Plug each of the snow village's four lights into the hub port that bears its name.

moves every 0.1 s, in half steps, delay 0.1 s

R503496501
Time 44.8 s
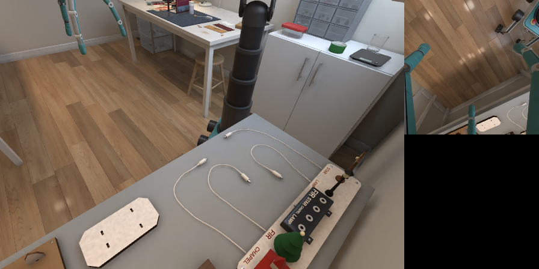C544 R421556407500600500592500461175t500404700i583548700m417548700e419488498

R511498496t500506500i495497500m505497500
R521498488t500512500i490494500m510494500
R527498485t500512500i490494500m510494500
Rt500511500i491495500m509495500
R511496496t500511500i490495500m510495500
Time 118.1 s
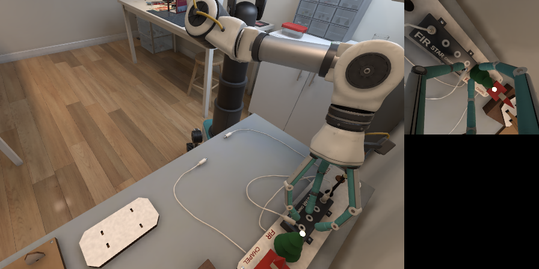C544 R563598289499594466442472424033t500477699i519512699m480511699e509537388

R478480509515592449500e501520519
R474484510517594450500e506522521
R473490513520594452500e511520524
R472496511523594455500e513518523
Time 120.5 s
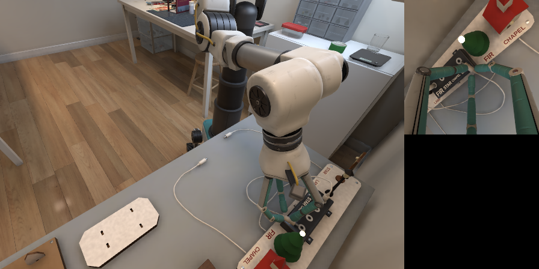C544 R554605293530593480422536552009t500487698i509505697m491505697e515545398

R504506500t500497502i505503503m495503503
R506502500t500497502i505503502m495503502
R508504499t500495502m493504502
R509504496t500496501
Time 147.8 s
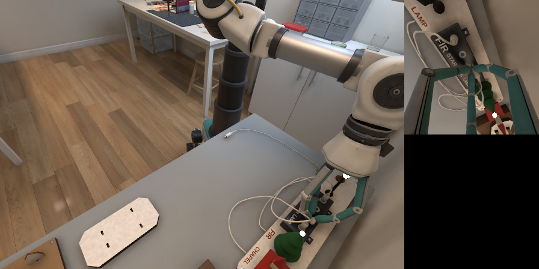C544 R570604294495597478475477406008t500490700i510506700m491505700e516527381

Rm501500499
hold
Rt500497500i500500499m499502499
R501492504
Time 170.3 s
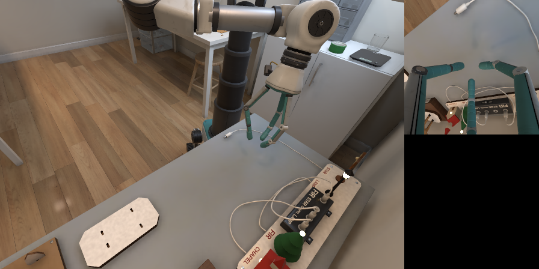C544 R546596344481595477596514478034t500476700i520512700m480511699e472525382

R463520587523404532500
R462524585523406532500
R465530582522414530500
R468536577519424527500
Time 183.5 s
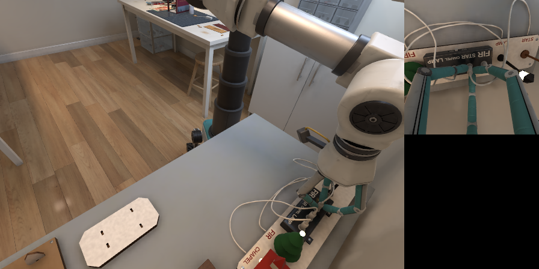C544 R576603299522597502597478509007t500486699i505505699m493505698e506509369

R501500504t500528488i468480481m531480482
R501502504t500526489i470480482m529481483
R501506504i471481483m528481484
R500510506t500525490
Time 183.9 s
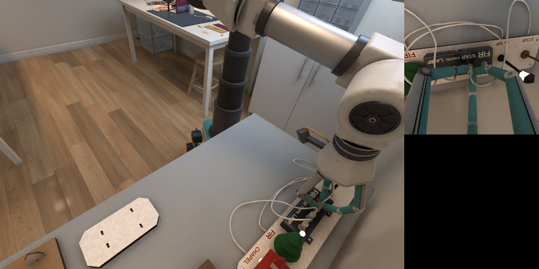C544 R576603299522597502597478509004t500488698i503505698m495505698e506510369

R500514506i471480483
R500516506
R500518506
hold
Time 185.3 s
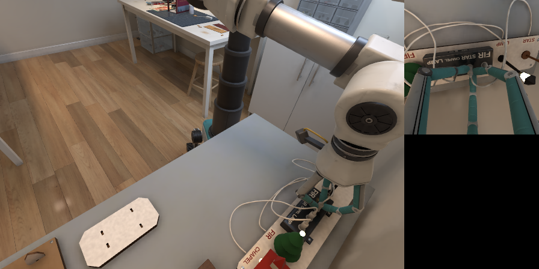C544 R576604299522597502597477509004t500489697i503505698m495506698e507510370

hold
R505516509500500504500
R508516510497500510500
R510514509494500513500
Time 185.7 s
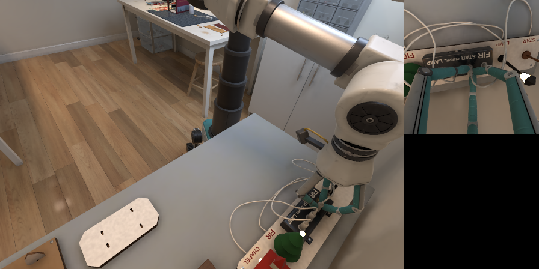C544 R576605299521598501597479509004t500489697i503505698m495506698e507510370

R510508509494500513500
R507510508495500510500
R505512509
R505514507
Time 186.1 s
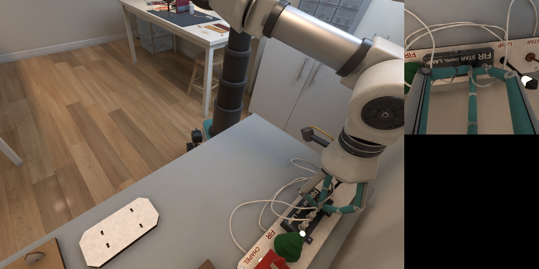C544 R577605299515599498598485510004t500489697i503505698m495506698e509510370

R503516507
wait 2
R502512506
R501506504
R503502503
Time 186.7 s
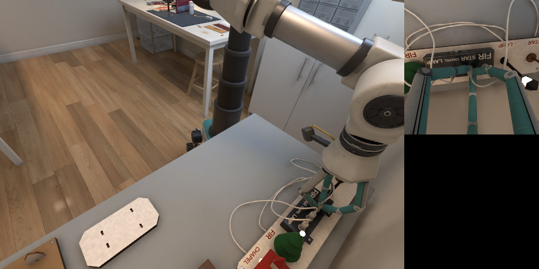C544 R577605299514599498599486510004t500489697i503505698m495506698e510510370

R503498501t500526489i469479481m531479482
Rt500519493i478484488m522484488
R501498504t500505499i497495497m504494497
R501498504t500496501i510503501m491502501
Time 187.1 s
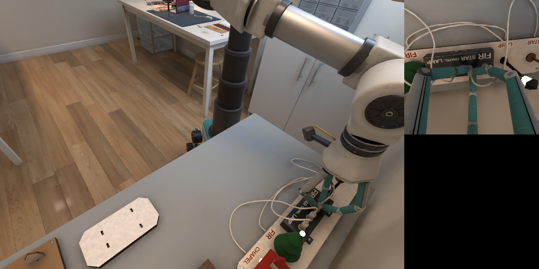C544 R577605299514599498599486510004t500488697i503505698m495506698e510510370

Rt500495502i512504502m490503502
Rt500495502i513504502m489503502
Rt500496501i506502501m495502501
R501492502t500499500i501501500m499501500
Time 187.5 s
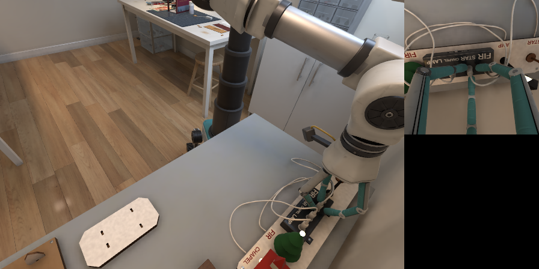C544 R577605300514599498599486510021t500483700i515509700m485508700e509510370

R501484502i499500500
R499472503e488484492
R495456504
R491438510
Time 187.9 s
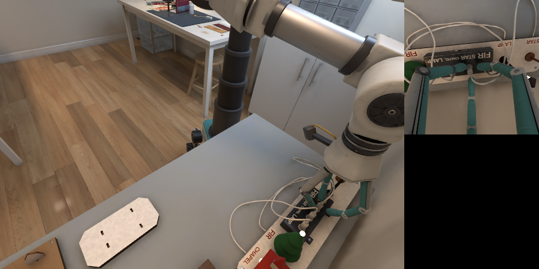C544 R577604299514599498599486510024t500482700i516509700m484509700e508509369

R485424517t500498500i502501500m498501500
R476412533t500492500i507504500m493504500
R465408548499500498500t500487500i511507500m489506500
R446414570497500497500t500485500i513507500m488507500e370476503
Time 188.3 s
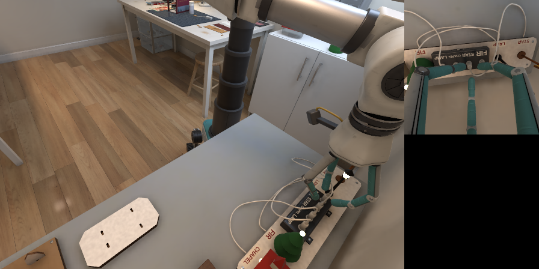C544 R575593301514599498599486510031t500478700i519511700m481511700e500505367

R432424589496500495500e352482517
R418436605493500492500e334484532
R411448614490500491500
R415456612489500489500
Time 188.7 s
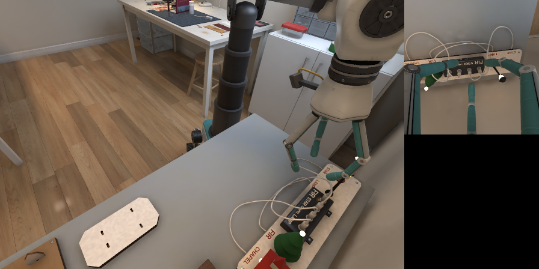C544 R565581313517598495598484510059t500464700i531518700m469518700e477502369

R422464603490500491500
R441470581493500492500
R460480556496500495500
R479488534
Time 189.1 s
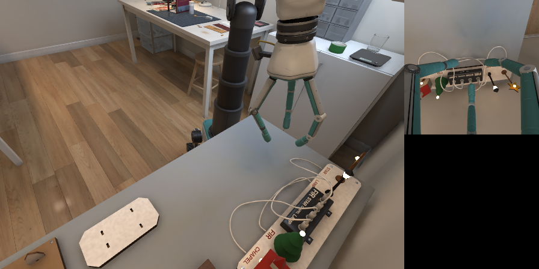C544 R552575328522597489597479511059t500463700i532518700m469518700e455501377

hold
hold
R501498504500500500500
hold
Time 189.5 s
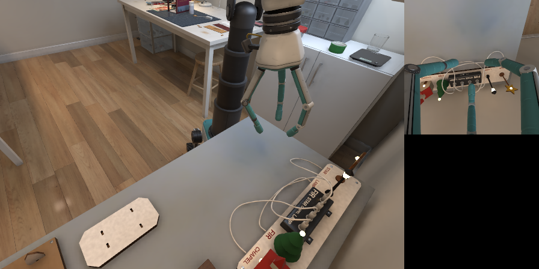C544 R549574332523597488597478511059t500463700i532518700m469518700e450501380

hold
hold
hold
hold
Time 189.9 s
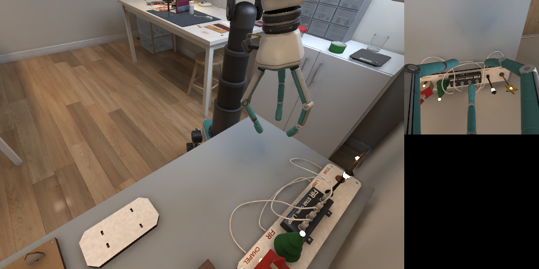C544 R549574332523597488597478511059t500463700i532518700m469518700e450501380

hold
hold
hold
hold
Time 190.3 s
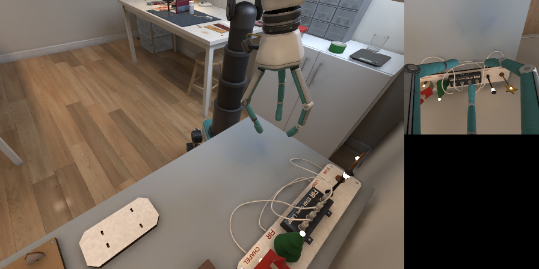C544 R549574332523597488597478511059t500463700i532518700m469518700e450501380

done
